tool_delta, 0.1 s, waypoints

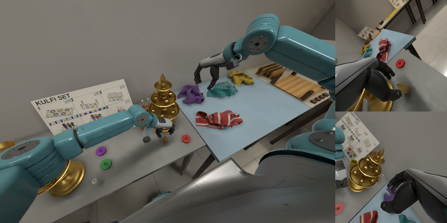R 155 280 402, 0 100 0, -61 0 80, 42, tips 15 18 124, 24 75 125, 7 75 125. L -13 527 303, 0 100 0, -90 0 -43, 41, tips 15 -19 124, 23 -75 126, 7 -75 125. Base. Head -26 49. Camera 618, 0 75 66, 100 0 0

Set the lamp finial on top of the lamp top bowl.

R500500500500500499501t500500500i500501500m500501500 L501499527500501499500t500500500i500500500m500500500 B500501500 E505500
